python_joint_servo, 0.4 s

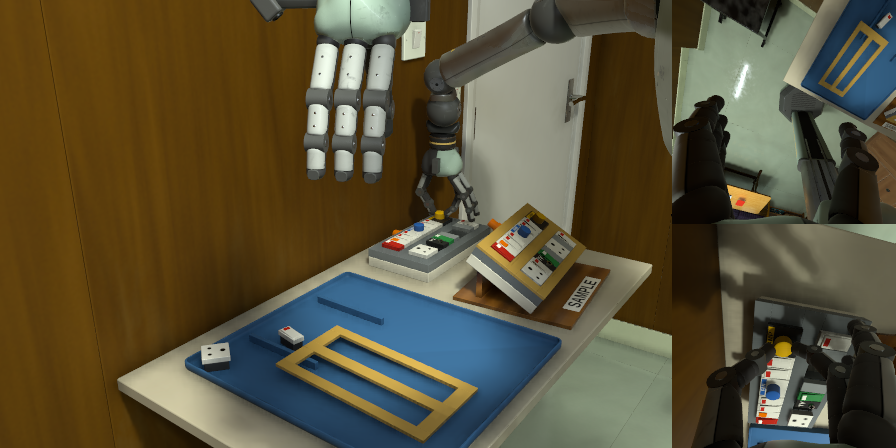R joints 80 64 -118 49 -58 20 -90, 465 -672 73, 0 1 -100, -99 14 1, 17, tips 0 -19 145, 23 78 145, 0 15 146, -23 78 145. L joints -26 136 50 124 -74 40 -110, 418 245 457, 0 0 -100, 0 -100 0, 126, tips 0 76 145, 23 -74 147, 0 -74 147, -23 -74 147. Torso joints 891. Base. Camera 279 813 598, 27 -90 -35, -96 -28 -2
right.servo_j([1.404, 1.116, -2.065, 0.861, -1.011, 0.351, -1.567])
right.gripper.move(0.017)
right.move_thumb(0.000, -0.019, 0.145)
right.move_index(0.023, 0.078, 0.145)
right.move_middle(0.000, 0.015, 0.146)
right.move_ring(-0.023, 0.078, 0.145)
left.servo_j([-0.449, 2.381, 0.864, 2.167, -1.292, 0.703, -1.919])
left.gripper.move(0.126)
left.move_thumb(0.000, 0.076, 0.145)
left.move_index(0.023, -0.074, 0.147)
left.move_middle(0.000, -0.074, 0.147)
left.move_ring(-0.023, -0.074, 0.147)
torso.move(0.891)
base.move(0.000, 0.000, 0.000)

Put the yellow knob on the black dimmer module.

right.servo_j([1.403, 1.115, -2.065, 0.858, -1.011, 0.353, -1.568])
right.gripper.move(0.021)
right.move_thumb(0.000, -0.020, 0.145)
right.move_middle(0.000, 0.017, 0.147)
